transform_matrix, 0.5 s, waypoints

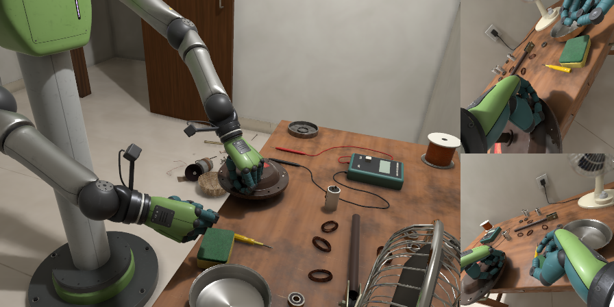R 731 -153 821, 8 86 -51, 100 -7 3, 5, tips 18 33 107, 18 61 108, 6 44 74, -10 40 66, -22 39 59. L 720 15 764, 9 -3 -100, -94 33 -9, 0, tips 19 -36 106, 19 -55 109, 6 -43 70, -10 -40 63, -21 -39 57. Camera 1103 -648 1318, -47 73 -50, 84 54 1
right matrix: 0.011 0.997 0.077 0.731 0.506 -0.072 0.860 -0.153 0.863 0.029 -0.505 0.821; gripper: 0.005; thumb: 0.018 0.033 0.107; index: 0.018 0.061 0.108; middle: 0.006 0.044 0.074; ring: -0.010 0.040 0.066; little: -0.022 0.039 0.059
left matrix: -0.332 -0.939 0.088 0.720 -0.943 0.331 -0.026 0.015 -0.005 -0.091 -0.996 0.764; gripper: 0.000; thumb: 0.019 -0.036 0.106; index: 0.019 -0.055 0.109; middle: 0.006 -0.043 0.070; ring: -0.010 -0.040 0.063; little: -0.021 -0.039 0.057

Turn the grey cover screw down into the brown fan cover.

right matrix: 0.011 0.997 0.077 0.731 0.506 -0.072 0.860 -0.152 0.863 0.029 -0.505 0.821; thumb: 0.018 0.032 0.107
left matrix: 0.221 -0.971 0.086 0.719 -0.975 -0.220 0.019 0.017 0.000 -0.089 -0.996 0.764; thumb: 0.018 -0.037 0.106; index: 0.019 -0.053 0.108; middle: 0.006 -0.043 0.074; ring: -0.010 -0.040 0.066; little: -0.021 -0.039 0.060
